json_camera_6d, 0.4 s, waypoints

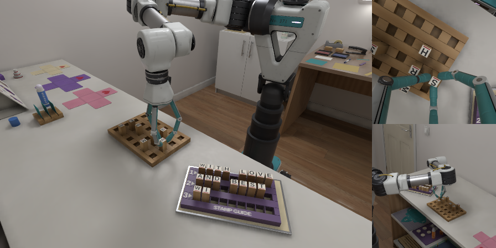R -76 51 677, 0 83 56, 73 39 -57, 16, tips 0 -13 199, 14 7 199, -13 7 199. Base. Camera 477, 0 -83 -56
{"arm": {"position": [-0.076, 0.051, 0.677], "rotation": [0.687, -0.408, 0.601, 0.726, 0.386, -0.569], "gripper": 0.016, "thumb": [0.000, -0.013, 0.199], "index": [0.014, 0.007, 0.199], "middle": [-0.013, 0.007, 0.199]}, "base": [0.000, 0.000, 0.000]}

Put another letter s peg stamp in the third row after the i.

{"arm": {"position": [-0.072, 0.013, 0.647], "rotation": [0.819, -0.319, 0.477, 0.574, 0.460, -0.678], "gripper": 0.001, "thumb": [0.000, -0.010, 0.198], "index": [0.007, 0.005, 0.198], "middle": [-0.005, 0.004, 0.198]}, "base": [0.000, 0.000, 0.000]}
